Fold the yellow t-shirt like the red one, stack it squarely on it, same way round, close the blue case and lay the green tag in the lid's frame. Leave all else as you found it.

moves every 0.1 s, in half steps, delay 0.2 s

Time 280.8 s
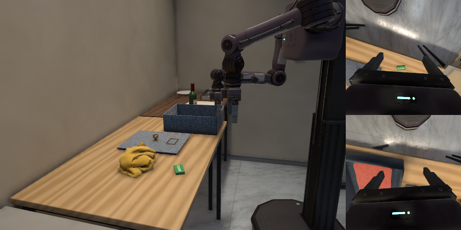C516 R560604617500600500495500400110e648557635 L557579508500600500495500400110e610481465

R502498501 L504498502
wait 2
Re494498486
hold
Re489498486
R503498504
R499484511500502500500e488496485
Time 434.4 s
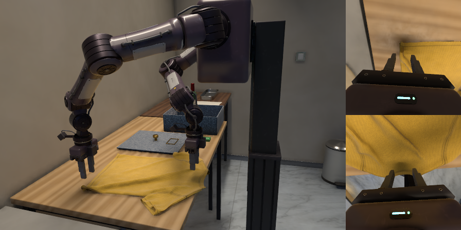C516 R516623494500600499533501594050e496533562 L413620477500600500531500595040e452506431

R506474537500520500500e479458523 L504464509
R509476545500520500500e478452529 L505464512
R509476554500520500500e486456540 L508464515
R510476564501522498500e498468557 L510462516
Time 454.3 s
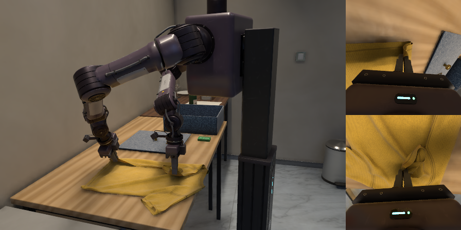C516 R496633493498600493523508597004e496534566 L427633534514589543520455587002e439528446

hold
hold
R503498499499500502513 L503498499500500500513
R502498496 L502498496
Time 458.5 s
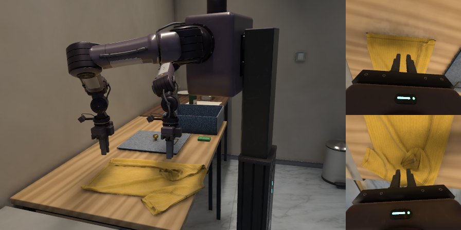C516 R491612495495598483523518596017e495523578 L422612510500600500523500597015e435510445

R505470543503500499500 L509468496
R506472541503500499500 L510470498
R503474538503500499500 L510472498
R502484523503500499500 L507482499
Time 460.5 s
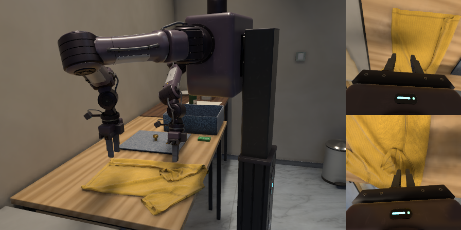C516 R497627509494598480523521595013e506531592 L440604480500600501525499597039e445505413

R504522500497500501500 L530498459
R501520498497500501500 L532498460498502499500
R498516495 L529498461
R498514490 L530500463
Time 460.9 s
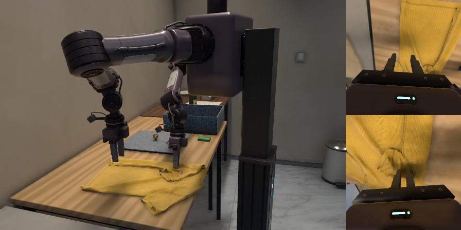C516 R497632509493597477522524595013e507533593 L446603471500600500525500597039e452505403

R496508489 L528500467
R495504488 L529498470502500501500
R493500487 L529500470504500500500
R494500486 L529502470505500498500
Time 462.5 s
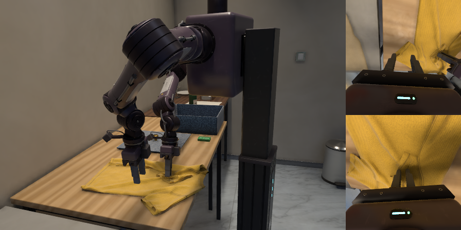C516 R488635494493597477522524594013e501537578 L469611445505599513525486596039e493503378

R495500488 L525520481505500498500
R496498491 L525520481505500498500
R496492494 L524520483507500499500e509482500
R497486496 L523520485507500499500e495474502
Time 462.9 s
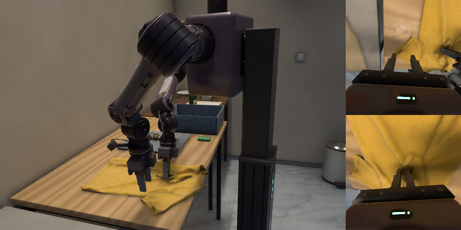C516 R487635491493597477522524594013e501538576 L474615441506598517525482595039e499501377

R497474496 L522522487505500498500e487482503
R497462496 L523522489505500498500e482488504
R501456498 L523522489505500498500e479490505
R500456500 L522520493504500500500e478488504
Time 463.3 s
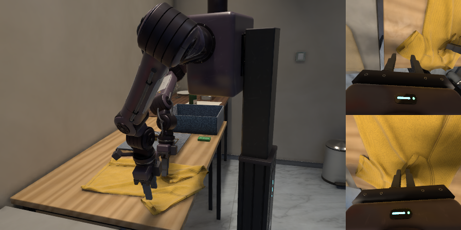C516 R486630490492597477522524594013e499536576 L479621438508597522525477594039e497497378

R502472501 L513512496
L507502499
hold
hold
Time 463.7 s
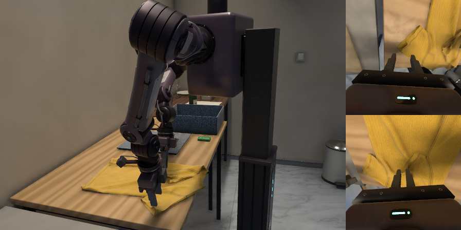C516 R485624490492597477523524594013e498533577 L481623437508597524525475594039e494496378

R508484515505500498500 L502502501
R513468531511500496500 L501504503e482502504
R513462540512500495500 L501506503497500501500e478500504
R515464546512502495500 L502508501e479504505
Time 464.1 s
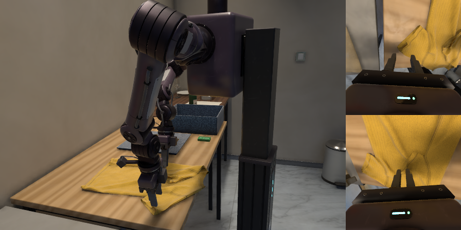C516 R487620493494598481523520595013e498531577 L481624437508597524525475593039e493496379

R519470550509506496500 L502508501497500501500
R520472553505512498500 L502506501496500500500
R523474556504516500500 L504508502495500502500
R523474561504516497500e513460545 L502510501496500503500
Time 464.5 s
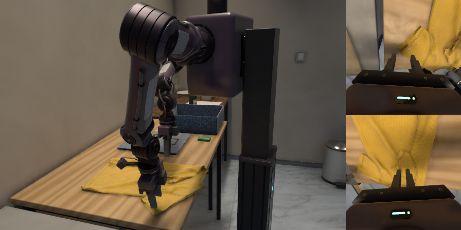C516 R490613504496599488528513595013e499526584 L481626437508597522525477594039e489497379

R525474566504516497500e514448547 L503510499496500503500
R527474570504516497500e525458553 L499510502496500503500
R531476572504518497500e536474557 L502510501496500500500
R532478574504518497500e541470557 L501510503496500500500e474508507
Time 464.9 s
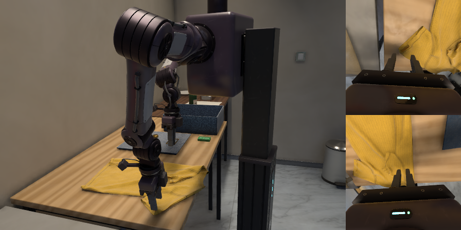C516 R495608518496599491540510591013e503518595 L481629437506598519525480595039e486499380

R534480575504518497500e539448551 L501510503495500502500
R533480577504518497500e548450551 L502510501
R534480578504518497500 L500510500496500503500
R537484577504516496500 L502510501495500502500
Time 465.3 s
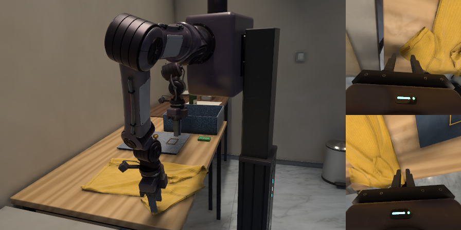C516 R501603535496600494553507585013e513508608 L481631437506599516525483595039e481501382

R536488579504516496500 L504508502495500502500
R534490578504516497500 L502508501
R535490574503516499500 L502508501496500503500
R535492569504514497500 L501508503
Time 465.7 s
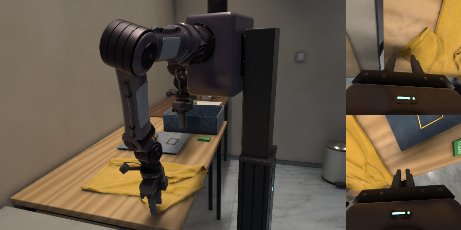C516 R509600552498600497563504577013e532504619 L481633438504599512526487596039e478503383

R532494565504512497500e585488523 L501508503497500501500
R531496563504512497500 L500508500497500501500
R527498558503512499500 L500506500497500501500
R526500551503510499500 L503506499497500501500
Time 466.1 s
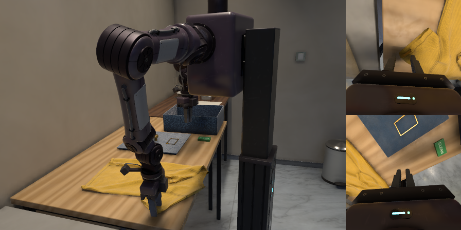C516 R516599567500600499571501571013e552502625 L480635438503599510526489596039e476505384

R516498530
R506498510
hold
hold
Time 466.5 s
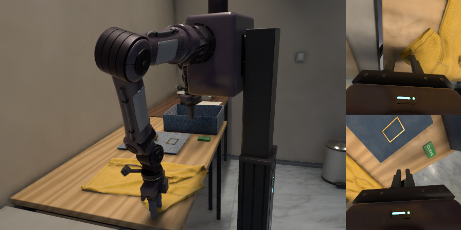C516 R519598574500600500574500567013e563502626 L481636438503600509526491596039e475506385

R503500499
L502498501
L502500501
L502502501
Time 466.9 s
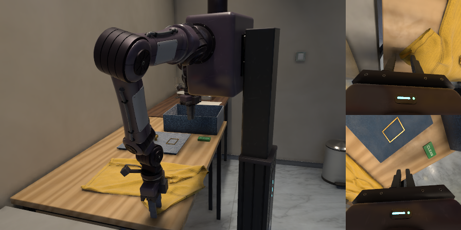C516 R519598574500600500574500567013e563502626 L480636438503600509526490596039e475506385

L502504501
hold
L503502499
L503504499
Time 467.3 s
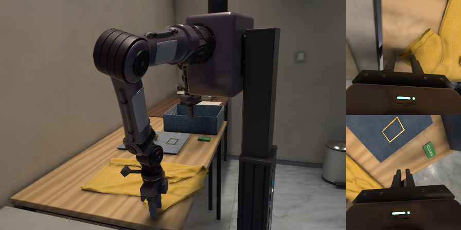C516 R519599574500600500574500567013e563502626 L480637438503600509526490596039e474507385

hold
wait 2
L502498501500500500491
L503498504
hold
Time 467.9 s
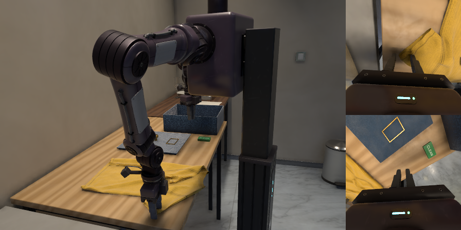C516 R519598574500600500574500567013e563502626 L480637438503600509526490596039e474507385

L504500504
L504500506500500500491
L504500506
L504500506500500500491
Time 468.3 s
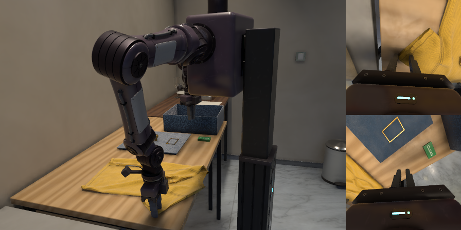C516 R519598574500600500574500567013e563502626 L481638439503600509526490596021e473508386

L504500506
L504502504499500502495
L504502504
L503500504500500500497
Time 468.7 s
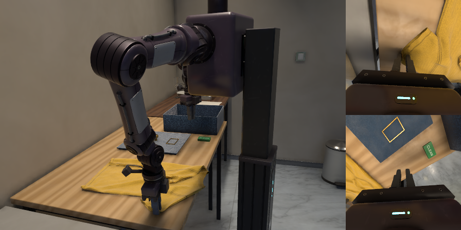C516 R519598574500600500574500567013e563502626 L481638440503600509526491596005e472509386

hold
L502502501
hold
L503502499500500500497
hold
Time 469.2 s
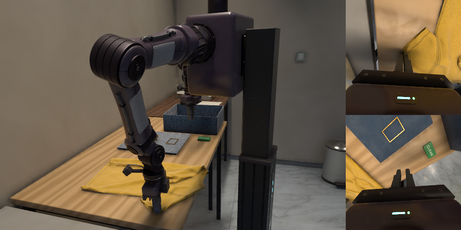C516 R519599574500600500574500567013e563502626 L481638441503600509526491596002e472509387

hold
R499506479500508500538
R494514459500518500500
R492518449500520500500
R491518446500520500500
R491520442500524500500
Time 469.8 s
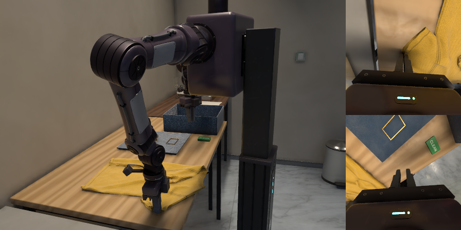C516 R518601567500600500580500559030e552504625 L481638441503600509526491596002e472509387

R493522438500526500500
R491522437499526502500
R491524437499526502500
R492524436500528500500
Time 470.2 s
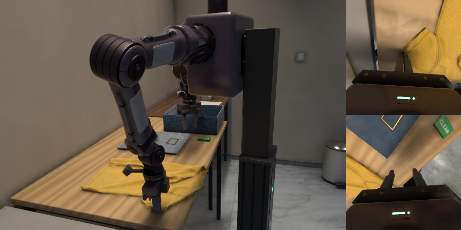C516 R515606553500600500590500543051e533511620 L481638441503600509526491596002e472509387

R490524435500530500500
R489524434500532500500e430532444
R490526435500532500500e425514435
R491526437499532502500e438514437
